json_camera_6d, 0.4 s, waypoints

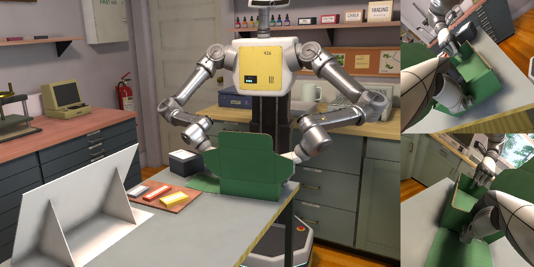R 116 182 1438, 26 94 22, 81 -9 -58, 0, tips 19 44 122, 20 59 124, 7 49 67, -11 47 60. L 302 188 1342, -8 94 34, 92 20 -34, 0, tips 16 -35 133, 18 -53 134, 7 -49 68, -11 -45 62. Base. Camera 637, -5 -95 -30
{"right": {"position": [0.116, 0.182, 1.438], "rotation": [0.530, -0.333, 0.780, 0.806, -0.088, -0.585], "gripper": 0.000, "thumb": [0.019, 0.044, 0.122], "index": [0.020, 0.059, 0.124], "middle": [0.007, 0.049, 0.067], "ring": [-0.011, 0.047, 0.060]}, "left": {"position": [0.302, 0.188, 1.342], "rotation": [0.383, -0.289, 0.877, 0.920, 0.199, -0.336], "gripper": 0.000, "thumb": [0.016, -0.035, 0.133], "index": [0.018, -0.053, 0.134], "middle": [0.007, -0.049, 0.068], "ring": [-0.011, -0.045, 0.062]}, "base": [0.000, 0.000, 0.000]}

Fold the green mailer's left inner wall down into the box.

{"right": {"position": [0.117, 0.182, 1.435], "rotation": [0.532, -0.329, 0.780, 0.804, -0.093, -0.588], "gripper": 0.000, "thumb": [0.018, 0.042, 0.122], "index": [0.019, 0.061, 0.125], "middle": [0.007, 0.049, 0.068], "ring": [-0.011, 0.047, 0.059]}, "left": {"position": [0.302, 0.195, 1.346], "rotation": [0.388, -0.294, 0.874, 0.918, 0.204, -0.339], "gripper": 0.000, "thumb": [0.021, -0.076, 0.113], "index": [0.027, -0.016, 0.109], "middle": [0.007, -0.048, 0.069], "ring": [-0.011, -0.046, 0.060]}, "base": [0.000, 0.000, 0.000]}
